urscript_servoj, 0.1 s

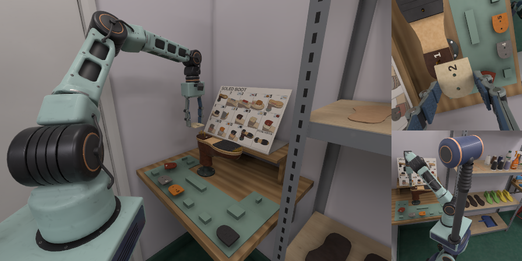R joints -12 45 -53 75 35 77 96, 578 -179 1058, 0 -1 -100, -70 71 -1, 60. Torso joints 375. Base. Camera -234 -275 1284, 94 11 -32, 10 -99 -4
servoj([-0.2146, 0.7851, -0.9229, 1.3049, 0.6117, 1.3377, 1.6680])
rq_move(143)
set_torso([0.375])
set_base([0.000, 0.000, 0.0000])

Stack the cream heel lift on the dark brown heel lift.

servoj([-0.1400, 0.8201, -0.9056, 1.2365, 0.6226, 1.3566, 1.6416])
rq_move(159)
